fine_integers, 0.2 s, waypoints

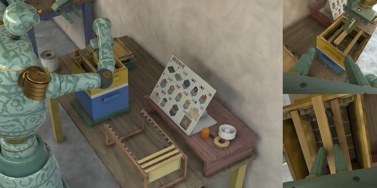R 510 29 331, 0 20 -98, 100 0 0, 16. L 476 250 458, 38 -66 -64, -87 -50 0, 62. Base. Camera -294 -1726 1664, 39 66 -64, 86 -51 0
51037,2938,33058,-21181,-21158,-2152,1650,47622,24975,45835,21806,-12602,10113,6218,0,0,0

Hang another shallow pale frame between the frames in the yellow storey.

50958,2779,30803,-21120,-21161,-2164,47,47644,24928,45826,21803,-12603,10120,6218,18,-1,0
